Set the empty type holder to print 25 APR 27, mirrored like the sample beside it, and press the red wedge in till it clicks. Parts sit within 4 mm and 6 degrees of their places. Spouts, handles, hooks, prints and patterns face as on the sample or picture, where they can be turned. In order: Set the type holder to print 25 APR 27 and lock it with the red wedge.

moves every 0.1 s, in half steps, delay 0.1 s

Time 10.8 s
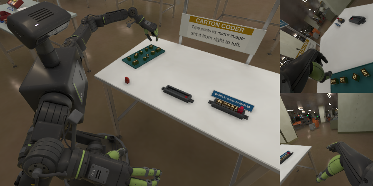C545 R497609295558568545574479436096t515488623i521606624m504606625r487607622l472604602e413644264 L519643530531594514421518558021t515478624i516428625m506457574r490460566l479461560e414611525

L484550589542530503500
L486546576533522501500
L489540562520514500500
L492530545511506500500
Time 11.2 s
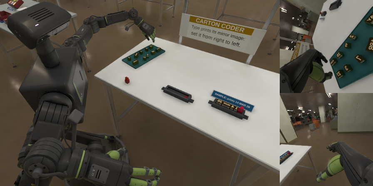C545 R497609295558568545574479436096t515488623i521606624m504606625r487607622l472604602e413644264 L516654548535589530432502573022t515479624i515428625m506457574r490460566l479461560e417613524

L496522527
L499512513
hold
L500498500
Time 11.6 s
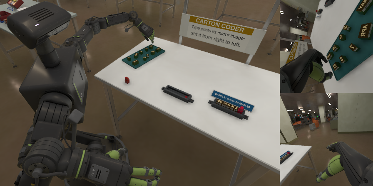C545 R497609295558568545574479436096t515488623i521606624m504606625r487607622l472604602e413644264 L515657552535588531432500574022t515479624i515428625m506457574r490460566l479461560e418614524

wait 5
L501496499
hold
hold
L501500499
L503506500
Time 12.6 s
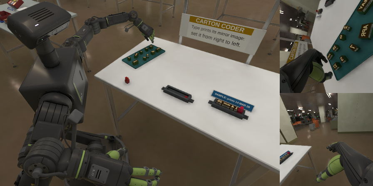C545 R497609295558568545574479436096t515488623i521606624m504606625r487607622l472604602e413644264 L515657552535588531432500574022t515479624i515428625m506457574r490460566l479461560e418614524

L506514500500498500500
L507524499500496500500
L504534499501496501500
L501534499
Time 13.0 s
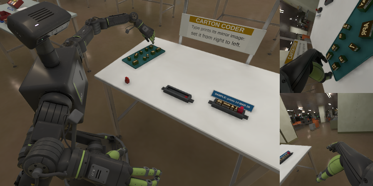C545 R497609295558568545574479436096t515488623i521606624m504606625r487607622l472604602e413644264 L517661552534588532431500572022t515479624i515428625m506457574r490460566l479461560e419615524

L501532499e503502500
L501522499e501500501
L501514499e500500500
hold
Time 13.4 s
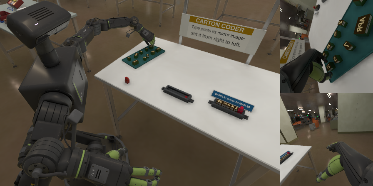C545 R497609295558568545574479436096t515488623i521606624m504606625r487607622l472604602e413644264 L517668552533588533430499572022t515479624i515428625m506457574r490460566l479461560e419616524

L500498500
hold
hold
Lt500494500i500504500
hold
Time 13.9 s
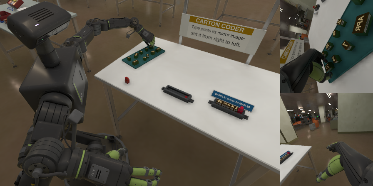C545 R497609295558568545574479436096t515488623i521606624m504606625r487607622l472604602e413644264 L517668552533588533431500572021t515478624i515428625m506457574r490460566l479461560e419615524

hold
Lt500496500i500504500
Lt500496500
Lt500496500i500504500
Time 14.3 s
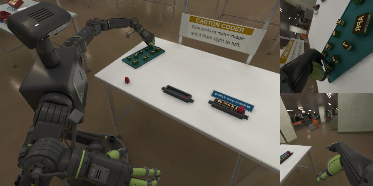C545 R497609295558568545574479436096t515488623i521606624m504606625r487607622l472604602e413644264 L517668552533588533431500572012t515472624i516433625m506457574r490460566l479461560e419615524

Lt500496500i500504500
Lt500501500i499500500
Lt501485495i502514495m500500498r500500498l500500499
Lt503470488i505529488m500500497r500500497l500500497
Lt505460479i507538480m500500497l501500497
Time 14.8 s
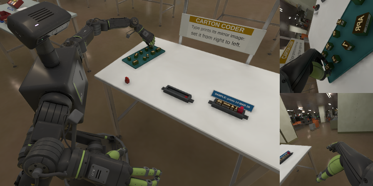C545 R497609295558568545574479436096t515488623i521606624m504606625r487607622l472604602e413644264 L517668552533588533431500572008t516469624i515435625m506456573r490460565l479461559e419615524

Lt505461480m500500497r500500497
Li508537480m500500497r500500497l501499498
Li507538480m500500497l501500498
Lm500500497r500500497l500500498
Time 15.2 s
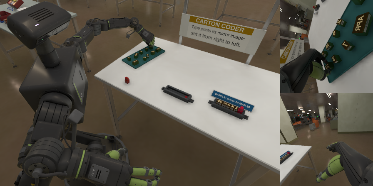C545 R497609295558568545574479436096t515488623i521606624m504606625r487607622l472604602e413644264 L517668552533588533431500572006t516467624i515436625m506456569r491460561l479460555e419615524

L501496499m500500497l500500498
L501484499t504462480m500500497r499500497l500500498
L500470497
L501464490m500500497r500499498l500499498
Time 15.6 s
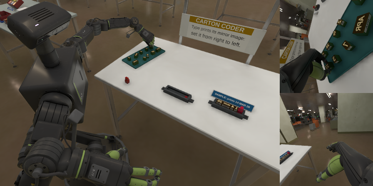C545 R497609295558568545574479436096t515488623i521606624m504606625r487607622l472604602e413644264 L517665552533588533431499572006t516467624i516435625m506456566r490460558l479460553e419615524

L503464477500498500500
L508468449500490500500
L516474422500480500500m500499499r499499499l500499499
L518480408500470500500
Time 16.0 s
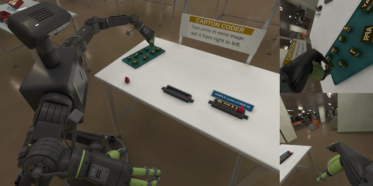C545 R497609295558568545574479436096t515488623i521606624m504606625r487607622l472604602e413644264 L518659545531588535427499568006t515467624i516435625m506456563r491459557l479459552e415613525

L518484408499464501500
L520486407497460500500r500498499
L521488402499458499500
L521490402500456500500
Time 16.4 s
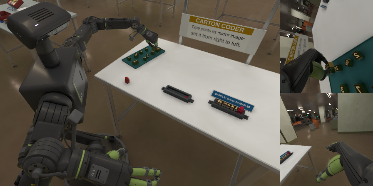C545 R497609295558568545574479436096t515488623i521606624m504606625r487607622l472604602e413644264 L522656524521589541411499546007t515467624i516435625m506455563r490458556l478458551e417612524

L524490397500450500500
L525488390500446497500
L527490383500444497500
L527492383500444500500e627478441
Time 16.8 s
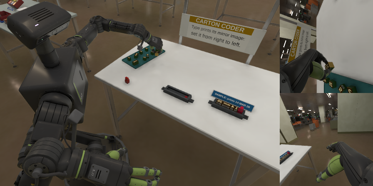C545 R497609295558568545574479436096t515488623i521606624m504606625r487607622l472604602e413644264 L526655501505588546401500510007t515467624i516435625m506455563r490457556l478458551e437609519

L525494381500446500500e627474424
L524496383499446499500e623472405
L523498384499444501500e616480390
L524496385500444500500e607490375
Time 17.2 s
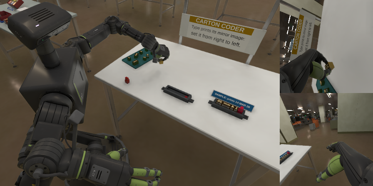C545 R498610295558568545574479436096t515488623i521606624m504606625r487607622l472604602e413644264 L531654475486589544405500469007t515467624i516435625m506455563r490457556l478458551e464604499

L523500384500446500500e593490364
L523500384500448500500e575494360
L523502390501452499500e559504356
L520508395500456500500
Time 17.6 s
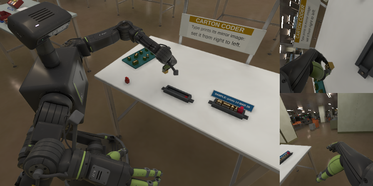C545 R498609295558568545574479436096t515488623i521606624m504606625r487607622l472604602e413644264 L536654448469589535425500434007t515467624i516435625m506455563r490457556l478458551e481603468

L516508411499470499500
L511508429499484499500
L506510455
L501508473501498499500
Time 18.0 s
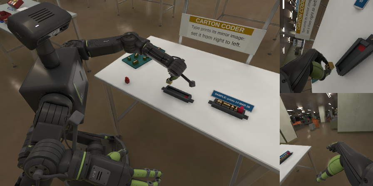C545 R498610295558568545574479436096t515488623i521606624m504606625r487607622l472604602e413644264 L539657429463589528440500420007t515467624i516435625m506455563r490457556l478458551e485608448

L500504489
hold
hold
hold
hold
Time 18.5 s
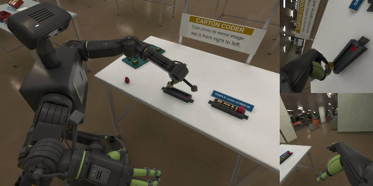C545 R498609295558568545574479436096t515488623i521606624m504606625r487607622l472604602e413644264 L539658427463589528440501420007t515467624i516435625m506455563r490457556l478458551e485608445

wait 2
Lt506463480
hold
L497496503
L496496504
hold
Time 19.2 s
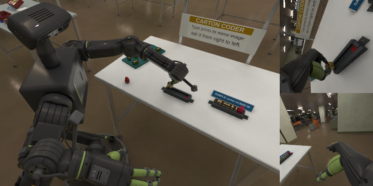C545 R498609295558568545574479436096t515488623i521606624m504606625r487607622l472604602e413644264 L539658427464589528440501420007t516467623i516435625m506455563r490457556l478458551e485608446

hold
L499498501
hold
L501502501
L504506501503502500500
L501514501504502501500
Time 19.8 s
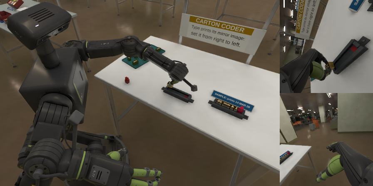C545 R498609295558568545574479436096t515488623i521606624m504606625r487607622l472604602e413644264 L540658427463589528440501420007t516467623i516435625m506455563r490457556l478458551e485609445

L499522501
L497524503
L496524504
L496518504
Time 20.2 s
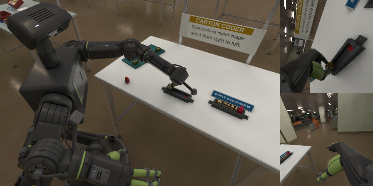C545 R498610295558568545574479436096t515488623i521606624m504606625r487607622l472604602e413644264 L540664428463588530440502420007t516467623i516435625m506455563r490457556l478458551e485612444

L496512501
L496504501
hold
hold
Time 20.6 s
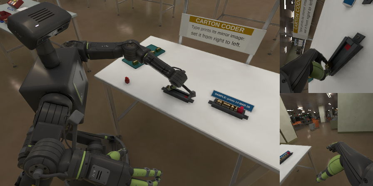C545 R498609295558568545574479436096t515488623i521606624m504606625r487607622l472604602e413644264 L539666428463588530440502420007t516467623i516435625m506455563r490457556l478458551e485613445

L497498503t503470487i505533485
Lt501488496i502513496
Lt500501500i500499500
Lt500503500i499497500
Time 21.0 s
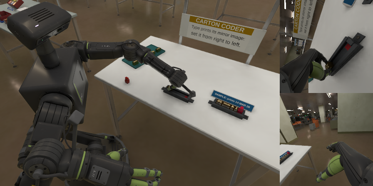C545 R498609295558568545574479436096t515488623i521606624m504606625r487607622l472604602e413644264 L539666428463588530440502420009t516468624i516434625m506455563r490457556l478458551e485613445

Lt500504500i500495500
Lt499511500i499491500m500501505r500501502l500501501
Lt499512500m500500506r500502506l501502505
Lt499507500i499498500m500500506r500502504l500501504
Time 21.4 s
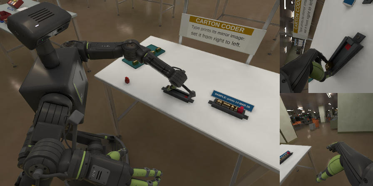C545 R498609295558568545574479436096t515488623i521606624m504606625r487607622l472604602e413644264 L539666428463588530440502420022t515478624i515426625m506456567r490458558l478460552e485613445

Lm500500506r500503504l500501503
Lm500501505r500501505l500500502
Lm500501504
Lm500500502l501500502
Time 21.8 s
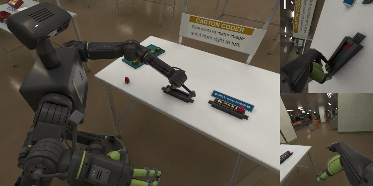C545 R498609295558568545574479436096t515488623i521606624m504606625r487607622l472604602e413644264 L539666428463588530440502420023t515480624i515427625m506457573r490460565l478460556e485613445

L499496501r500500502
L499486501r500500501l500500502
L497476503t500499501
L490470513499502499500e499474521
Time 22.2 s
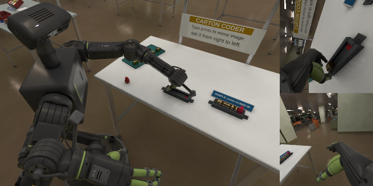C545 R498609295558568545574479436096t515488623i521606624m504606625r487607622l472604602e413644264 L539664428463588530440502420023t515480624i515427625m506457574r490460566l478460558e485612445

L483466528499504499500l501500501e497464542
L473470550494510494500e489460585
L463476565489518489500
L456478578486524486500l500501501
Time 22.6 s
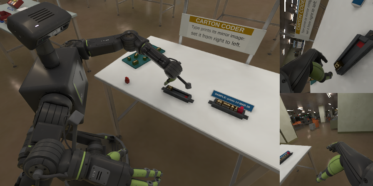C545 R498610295558568545574479436096t515488623i521606624m504606625r487607622l472604602e413644264 L534658438470591529433502426022t515479625i515427625m506457574r490460566l479460559e482604464

L451482583483530483500
L446484588479536482500
L442486595475538483500
L441490602473540484500e364510650
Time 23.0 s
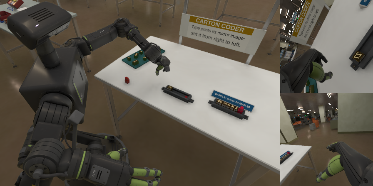C545 R498609295558568545574479436096t515488623i521606624m504606625r487607622l472604602e413644264 L524655457489597520417502445022t515479625i515427625m506457574r490460566l479461560e465603498

L439494606470542487500e337518634
L439494606469542489500
L442496606469540492500
L443498608467540493500
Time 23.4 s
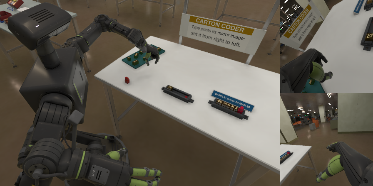C545 R497609295558568545574479436096t515488623i521606624m504606625r487607622l472604602e413644264 L512654479501600498403500474022t515479625i515427625m506457574r490460566l479461560e427609522

L446502605467540496500
L448502603469540497500
L452504602469540500500
L453508600469540503500
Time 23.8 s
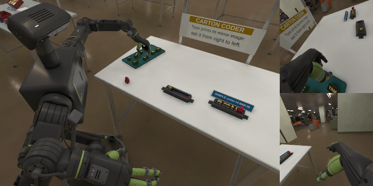C545 R497609295558568545574479436096t515488623i521606624m504606625r487607622l472604602e413644263 L500655501499597474400499504022t515479625i515427625m506457574r490460566l479461560e402615525

L453510595470538504500
L456510586475534503500
L465512572482524501500
L472514557490514501500
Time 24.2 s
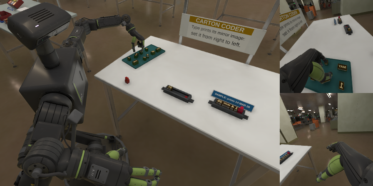C545 R497609295558568545574479436096t515488623i521606624m504606625r487607622l472604602e413644263 L490657519489590457404501527022t515479625i515427625m506457574r490460566l479461560e402615525

L479514538
L489512523
L496506510
L499502501
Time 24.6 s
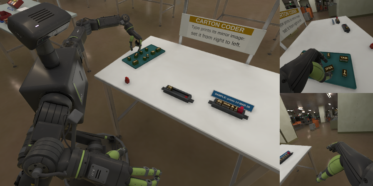C545 R497609295558568545574479436096t515488623i521606624m504606625r487607622l472604602e413644263 L487659525487589456404501529022t515479625i515427625m506457574r490460566l479461560e403616525

hold
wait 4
L504498499
L506500497
hold
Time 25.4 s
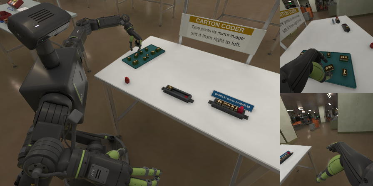C545 R497609295558568545574479436096t515488623i521606624m504606625r487607622l472604602e413644263 L487660525487589457404500529022t515479625i515427625m506457574r490460566l479461560e403616525

hold
hold
L506504494500502500500
L508514489
L508526489
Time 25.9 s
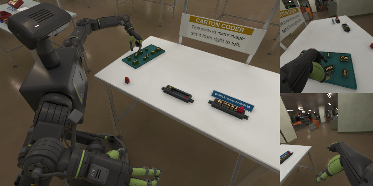C545 R497609295558568545574479436096t515488623i521606624m504606625r487607622l472604602e413644263 L488661524487589457405500530022t515479625i515427625m506457574r490460566l479461560e404616525

L506534494
L503530497499500501500
L501520499
L501510499
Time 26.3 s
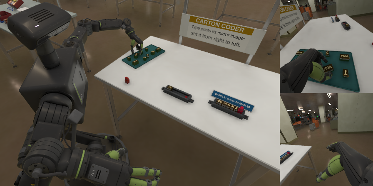C545 R497609295558568545574479436096t515488623i521606624m504606625r487607622l472604602e413644263 L489667523486589456405500530022t515479625i515427625m506457574r490460566l479461560e405616525

hold
hold
Lt500494500i500504500
hold
Lt500494500i500504500
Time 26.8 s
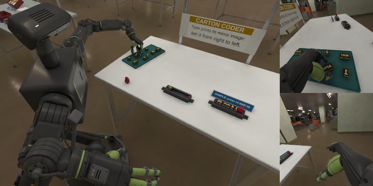C545 R497609295558568545574479436096t515488623i521606624m504606625r487607622l472604602e413644263 L489668523486589456405500530019t515476625i515429625m506457574r490460566l479461560e405616525

Lt500495500i500504500
Lt500495500i500504500
Lt500495500i500504500
Lt500495499i500504500
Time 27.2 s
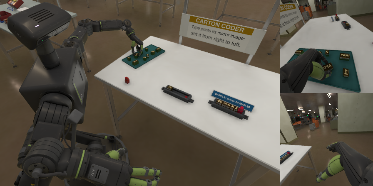C545 R497609295558568545574479436096t515488623i521606624m504606625r487607622l472604602e413644263 L489668523486589456405500530011t515470625i515433625m506457574r490460566l479461560e405616525

Lt501493498i501506499
Lt502477491i503522492m500500498r500500498l500499498
Lt504464483i506535483m500500497r500500497l501500497
Lt505460479i508539479m500500497l501500497
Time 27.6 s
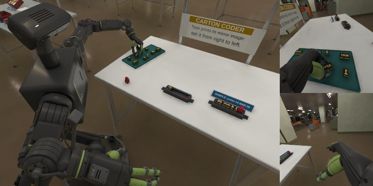C545 R497609295558568545574479436096t515488623i521606624m504606625r487607622l472604602e413644263 L489668523486589456405500530007t515467624i515435625m507456573r490460565l479461559e405616525

Li508539479m500500497r500500497l501499497
Lm500500497r500500497l501500497
Lm500500497l500500498
Lm500500497r500500497l500500498
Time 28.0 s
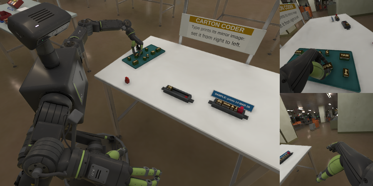C545 R497609295558568545574479436096t515488623i521606624m504606625r487607622l472604602e413644263 L489668523486589456405500530006t515466624i515435625m507456569r490460561l479461555e405616525

L501496501
L501484501i508540479m500500497r500499497l500499498
L503470497
L506464489m500500497l500499498
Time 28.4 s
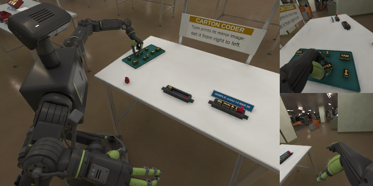C545 R497609295558568545574479436096t515488623i521606624m504606625r487607622l472604602e413644263 L489664523486589456405500530006t515466624i515435625m507456565r490459558l479460553e405616525

L513464479m500499498r500499499
L527468453500492500500
L541472428500482500500
L551478409500470500500m500499499r499499499l500499499
